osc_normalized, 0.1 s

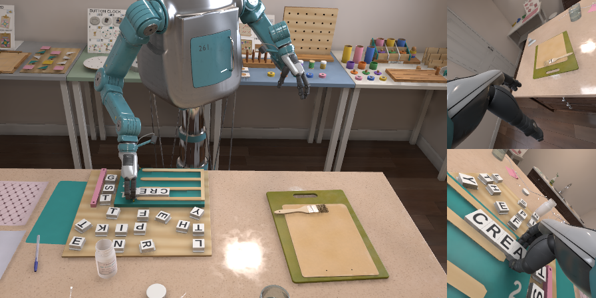R 241 -457 42, 0 0 -100, 78 -63 0, 35, tips 15 21 124, 20 71 125, 4 72 125. L 368 180 290, 0 0 -100, -100 0 0, 96, tips 15 12 123, 21 -106 124, 4 -106 125. Base. Camera 1262 -1027 960, -60 59 -54, 67 74 5

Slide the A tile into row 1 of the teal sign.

[-0.001, 0.004, 0.023, 0.000, 0.000, 0.000, 0.18, 0.000, 0.000, 0.000, 0.000, 0.000, 0.000, 0.000, 0.000, 0.000, 0.000, 0.000, 0.000, 0.000, 0.000, 0.000, -1.00, 0.000, 0.000, 0.000, 0.000, 0.000, 0.000, 0.000, 0.000, 0.000, 0.000, 0.000, 0.000]
